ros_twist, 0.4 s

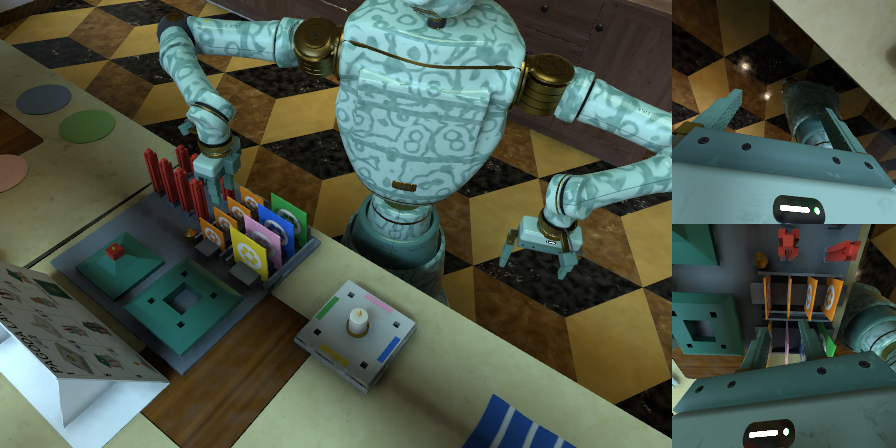R 346 -384 181, 0 -1 -100, -99 16 0, 40. L 348 296 148, -1 -1 -100, 0 -100 1, 110. Base. Camera 1108 12 1009, -66 -12 -74, -23 97 5

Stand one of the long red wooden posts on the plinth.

right_twist: {linear: {x: -0.079, y: -0.163, z: 0.006}, angular: {x: 0.02, y: 0.00, z: -0.50}}
right_gripper: {position: 0.040}
left_twist: {linear: {x: 0.000, y: 0.000, z: 0.000}, angular: {x: 0.00, y: 0.00, z: 0.00}}
left_gripper: {position: 0.110}
cmd_vel: {linear: {x: 0.000, y: 0.000}, angular: {z: 0.000}}
